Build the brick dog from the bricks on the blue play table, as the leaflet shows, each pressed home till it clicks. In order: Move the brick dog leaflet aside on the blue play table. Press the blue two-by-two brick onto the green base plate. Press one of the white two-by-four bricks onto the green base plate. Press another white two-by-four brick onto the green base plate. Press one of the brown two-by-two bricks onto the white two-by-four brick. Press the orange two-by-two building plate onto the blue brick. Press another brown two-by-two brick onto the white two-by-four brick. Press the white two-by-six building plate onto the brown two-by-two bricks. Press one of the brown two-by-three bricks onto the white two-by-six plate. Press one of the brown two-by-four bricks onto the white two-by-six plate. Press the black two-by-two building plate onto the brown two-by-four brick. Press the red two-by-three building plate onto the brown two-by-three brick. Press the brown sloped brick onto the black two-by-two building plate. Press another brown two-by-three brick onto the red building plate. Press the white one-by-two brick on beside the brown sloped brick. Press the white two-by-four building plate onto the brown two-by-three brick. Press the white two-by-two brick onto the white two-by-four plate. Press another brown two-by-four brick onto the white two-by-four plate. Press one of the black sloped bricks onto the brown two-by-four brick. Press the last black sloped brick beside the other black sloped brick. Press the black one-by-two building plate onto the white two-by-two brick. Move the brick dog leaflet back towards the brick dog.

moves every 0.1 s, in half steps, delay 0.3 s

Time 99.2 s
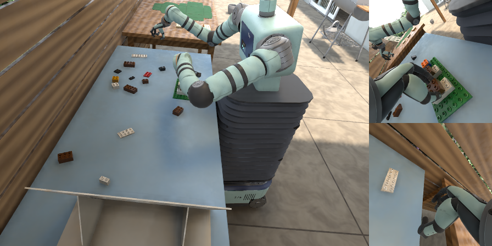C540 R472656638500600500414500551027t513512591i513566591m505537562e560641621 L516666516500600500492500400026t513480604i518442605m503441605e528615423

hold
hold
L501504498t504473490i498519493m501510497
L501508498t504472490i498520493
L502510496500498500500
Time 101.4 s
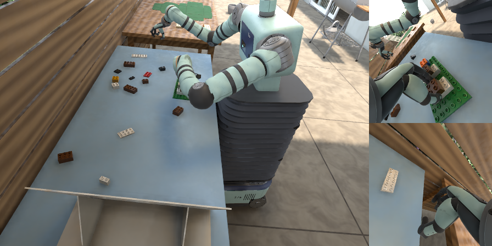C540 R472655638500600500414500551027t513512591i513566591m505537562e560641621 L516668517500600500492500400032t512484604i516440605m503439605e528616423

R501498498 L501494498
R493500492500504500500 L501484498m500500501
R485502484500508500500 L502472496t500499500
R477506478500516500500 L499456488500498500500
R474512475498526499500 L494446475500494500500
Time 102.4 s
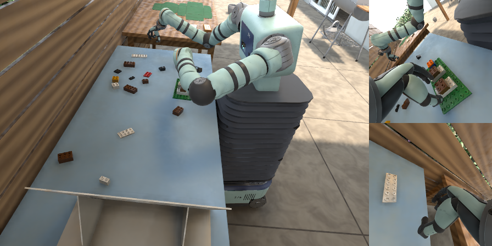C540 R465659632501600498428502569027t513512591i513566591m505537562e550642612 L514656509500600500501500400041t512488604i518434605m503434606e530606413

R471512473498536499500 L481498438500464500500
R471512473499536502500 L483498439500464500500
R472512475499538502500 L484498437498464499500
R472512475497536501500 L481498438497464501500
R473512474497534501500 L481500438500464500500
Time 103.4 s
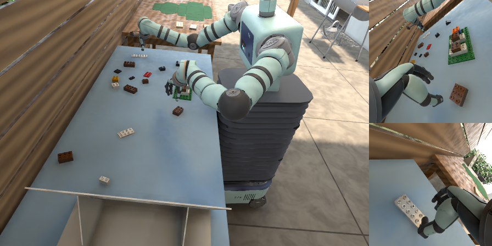C540 R448668618498600494485506599027t513512591i513566591m505537562e526634589 L502655474500600501564500423041t512488604i518434605m503434606e551599390

L483498439498464499500
R503496499 L483498439498464499500
L480500440500464500500
L480498440499464502500
L481498438499464502500
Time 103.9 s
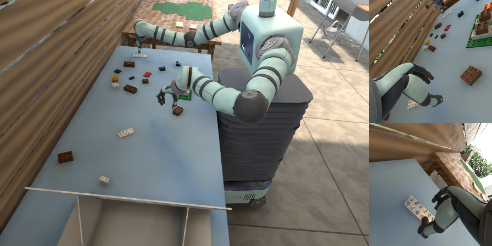C540 R446670616498600494490506599027t513512591i513566591m505537562e524632588 L497655457500600500586500449041t512488604i518434605m503434606e559596384

L482498436500466500500
L482498436498468499500
L480498440497476501500
L484498446499486502500
L489498462500492500500
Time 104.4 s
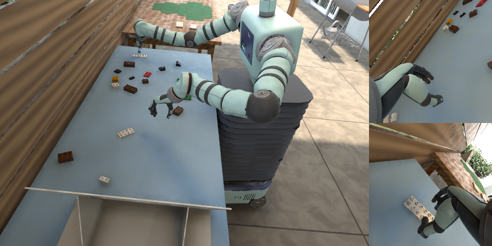C540 R446670615498600494489506599027t513512591i513566591m505537562e524632588 L492655439500600501598500480041t512488604i518434605m503434606e565593381

L494498475
hold
L501498498
hold
hold
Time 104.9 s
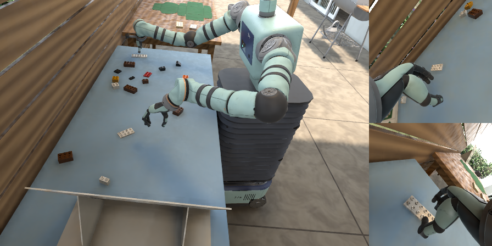C540 R446669615498600494489506599027t513512591i513566591m505537562e524632588 L488655428500600500600500491041t512488604i518434605m503434606e568591380

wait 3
R504498502 L503498504
hold
L501496503
hold
hold
R502506501
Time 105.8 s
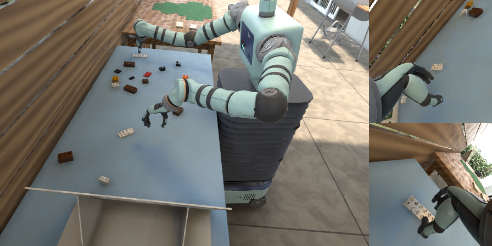C540 R446670616498600494489506599027t513512591i513566591m505537562e524632588 L488656428500600500600500490041t512488604i518434605m503434606e567591380

R502516501
R502522501
R502526501
R504526502
R504522502t500503500i500497500
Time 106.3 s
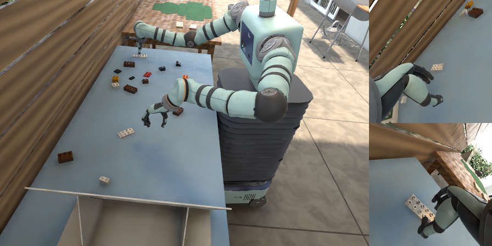C540 R446673616498600494489506599027t513512591i513566591m505537562e525632588 L488656428500600500600500490041t512488604i518434605m503434606e567591380

R503514499t500505500i500495500
R503508499
Ri501495500
Ri500496501
R503500499t500501500i500496501
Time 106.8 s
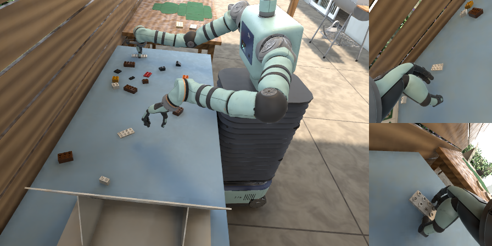C540 R446679616497600494489506599022t513515591i514563591m505537562e525632588 L488655428500600500600500490041t512488604i518434605m503434606e567591380

Rt500496500i500496501
Ri501496501
Rt500502500i500499500
Rt501506499i501498499m500500498
Rt501509498i501496498m500500497
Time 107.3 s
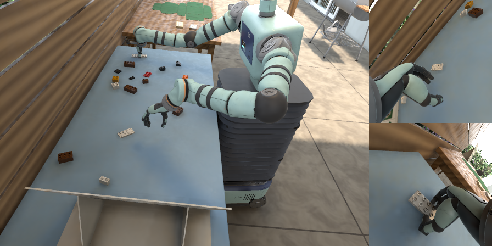C540 R446679616497600494489505599020t513514591i514558591m505537562e525632588 L488656428500600500600500490041t512488604i518434605m503434606e567591381

hold
Rt500506499i500494499m500500497
Ri500494499
Rm500500497
Ri501494498
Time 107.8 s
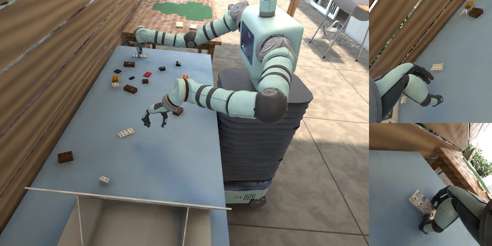C540 R446679616497600494489506599017t514518590i515558591m505537559e525632588 L488656428500600500600500490041t512488604i518434605m503434606e567591380

hold
Rm501500498
R504498502
R504488502
R504472500m500500498
R507444494499496502500e504502506
R514424489499490502500
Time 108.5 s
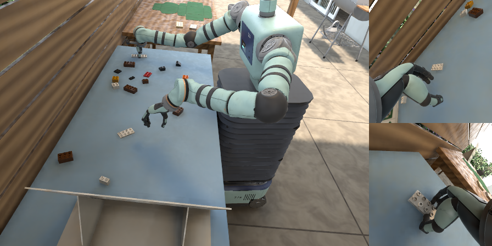C540 R446678616497600494489506599017t513518591i514558591m506537555e525632588 L488656428500600500600500490041t512488604i518434605m503434606e567591380

R522426482499478502500
R527438475499468502500
R533448469497464501500
R537456464497462501500
R540464462497462501500
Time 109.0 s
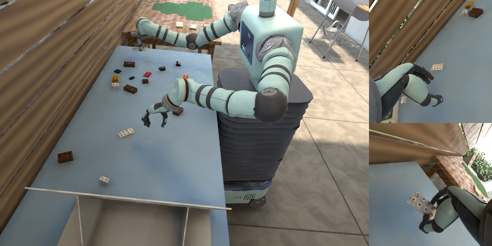C540 R449663612496600493477506597016t514518591i514558591m506537553e530638589 L488655428500600500600500490041t512488604i518434605m503434606e567591380

R542468458496462500500
R543474456496462500500e528526493
R544478454496462500500e528524493
R546478455496462500500
R546478455496462500500
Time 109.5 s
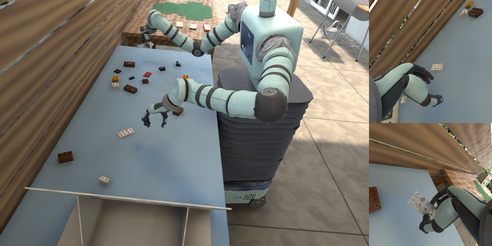C540 R459653602497599489445508583016t514518591i514558591m506537553e538647587 L488655428500600500600500490041t512488604i518434605m503434606e567591380

R544482454496464500500
R543482456496466498500
R542486458496472498500e516512490
R539492461496480498500e517510497
R529500472498488499500e514510498
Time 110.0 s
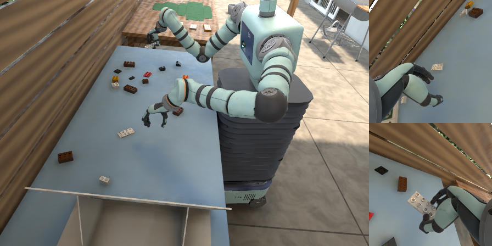C540 R471648589501599486420509559016t514518591i514558591m506537553e545653581 L488655428500600500600500490041t512488604i518434605m503434606e567591381

R517504484e512506503
R507504494e505502504
Re501498503
hold
hold
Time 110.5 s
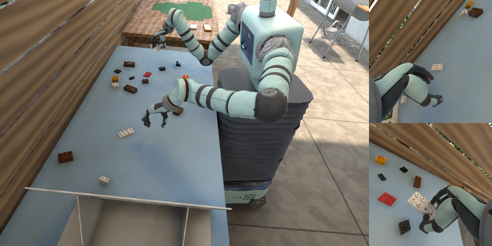C540 R478647582503599485413509548016t514518591i514558591m506537553e549655581 L488655428500600500600500490041t512488604i518434605m503434606e567591381

L502498501
R502500501e505496509 L502500501
Re512488517 Le496496503
Re519478525 Le497492505
R504498502e526470528 Le498494508
Re530464530 Le499494511
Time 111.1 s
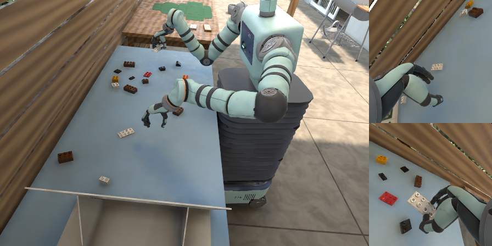C540 R478648582503599485413510548016t514518591i514558591m506537553e550654582 L488656428500600500600500490041t512488604i518434605m503434606e567591381

Re531460528 Le499492511
Re528458525 Le498490513
Re525458521 Le498490513
R502498501e523460517 Le501490512
Re519466511 L502496501e501490512
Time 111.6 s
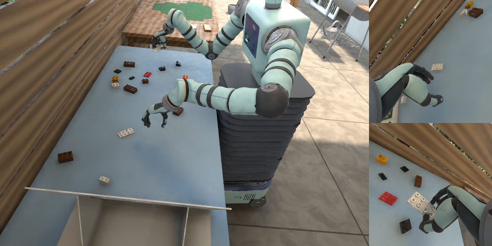C540 R478648582503599485413510548016t514518591i514558591m506537553e558644589 L488656428500600501600500490041t512488604i518434605m503434606e568588383

R504496502e514472509 Le500492509
Re508480506 L502496501e499494506
R502494501
R500496500
hold
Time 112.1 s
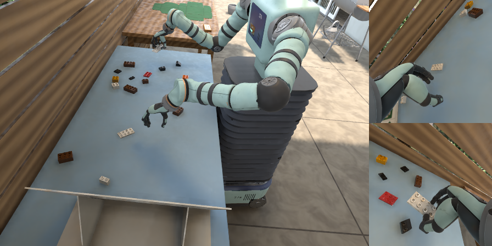C540 R479648582503599485413510548016t514518591i514558591m506537553e563636592 L488656428500600500600500490041t512488604i518434605m503434606e568585385

hold
hold
hold
B497506500
B492517500
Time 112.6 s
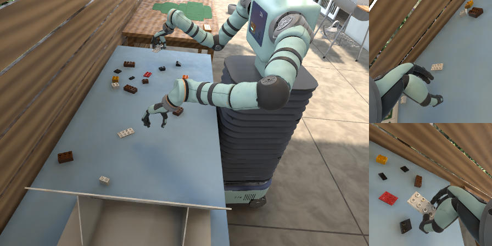C540 R478648582503599485413510548016t514518591i514558591m506537553e563636592 L488656428500600500600500490041t512488604i518434605m503434606e568585385

B487530500
B482540500
B478548500
B476553500
B476553500
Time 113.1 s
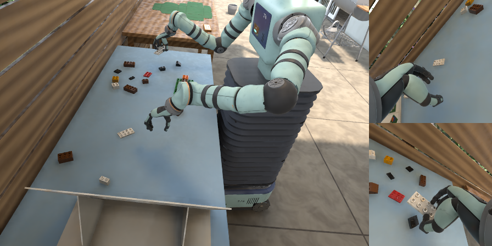C540 R484648571503599484413510548016t514518591i514558591m506537553e569636581 L494655417500600500600500490041t512488604i518434605m503434606e575584374

B477550500
B480544500
B484535500
B489523500
B495511500
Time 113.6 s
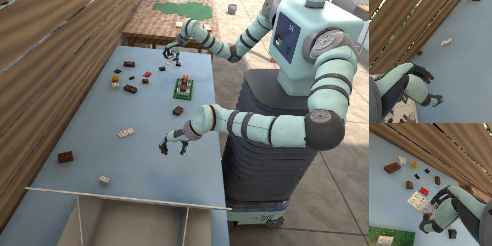C540 R500647543503599485413510548016t514518591i514558591m506537553e583636555 L509656390500600501600500490041t512488604i518434605m503434606e589585348

hold
hold
Rt499505497i501493498m500501499
hold
hold
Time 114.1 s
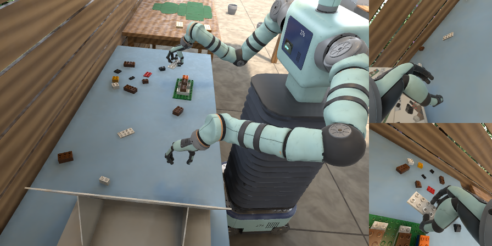C540 R502648538503599485413510548016t514518591i514558591m506537553e587636549 L512656385500600500600500490041t512488604i518434605m503434606e592585342

hold
hold
hold
R508502497500498500500
R515506487500494500500
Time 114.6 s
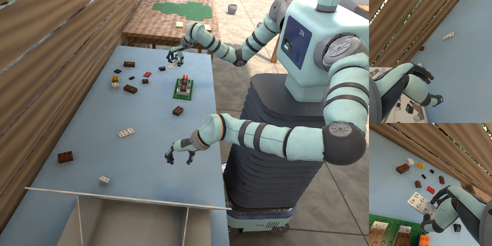C540 R503648538503599485413510548017t513519591i514558592m506538553e587636549 L512656384500600500600500490041t512488604i518434605m503434606e592585342

R523512480497486501500
R528518474496478500500
R532524471496470498500
R533528469496468498500
R532528471496468500500
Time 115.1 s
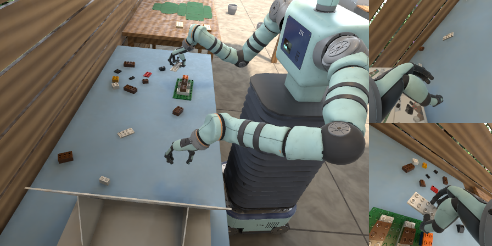C540 R507651534504599484408510538017t513519591i514558592m506538553e591637550 L512656384500600500600500490041t512488604i518434605m503434606e592585342

R530528474496470500500
R524530478496478498500
R518530482498486499500
R511524492498492499500
R504516500
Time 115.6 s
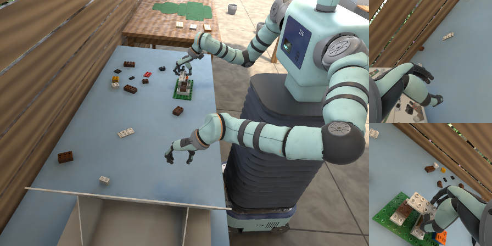C540 R515660526510598483401512512017t513519591i514558592m506538553e600639554 L512656385500600500600500490041t512488604i518434605m503434606e592585342

R502508501
hold
hold
hold
hold
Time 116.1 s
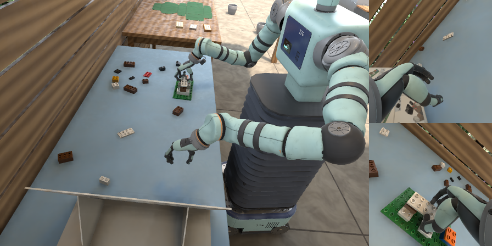C540 R516664525511598483401512508017t513519591i514558592m506538553e602639554 L512656385500600500600500490041t512488604i518434605m503434606e592585342

R502498501500506500500
R504500500500510500500
R504502500500508500500
R503504499500506500500
R500508500
R501510503
hold
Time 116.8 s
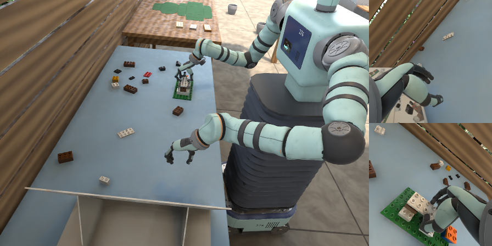C540 R516665524510598482402513514017t513519591i514558592m506538553e603640552 L512656384500600500600500490041t512488604i518434605m503434606e592585342

hold
hold
R502504501t501509497i502488495m500500501
R502508501t502515494i503483491
Rt502516494
hold
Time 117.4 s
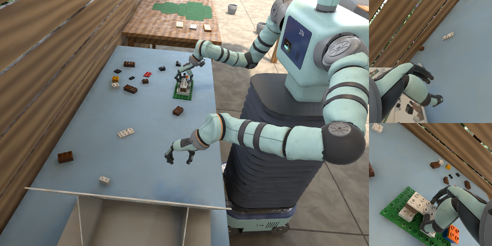C540 R516666524510598482402512515017t513519591i514558592m506538553e603640552 L512656384500600500600500490041t512488604i518434605m503434606e592585342

R502502501m500500499
R502498501t501512496i502487495
Rt500504499i500495499m500500499
Rt500499500i500501500m500500501
Rt500498500m500500501
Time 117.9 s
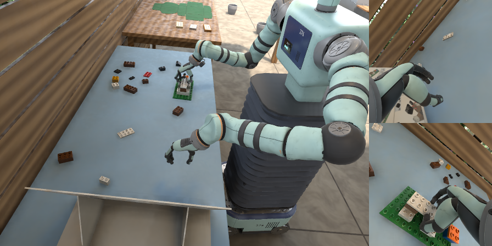C540 R516666525510598483402513515017t513519591i515558591m506538553e603640552 L512656384500600500600500490041t512488604i518434605m503434606e592585342

Rt500497500i500502500
Rt500497500i500503500
Rt499495500i499507500m500500501
R502496501t500496500m500499504
Ri499504500m500500505
Rm500500505
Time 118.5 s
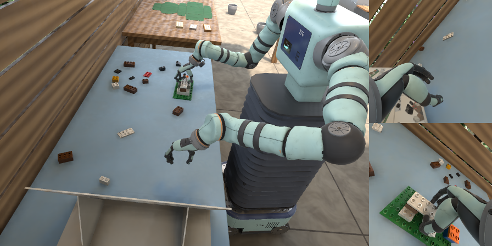C540 R516667525510598482402513515021t513516591i515561592m506538553e603640552 L512656384500600500600500490041t512488604i518434605m503434606e592585342

R502496501m500500505
R502490501
R502486501m500499503
R501484498
R500484496
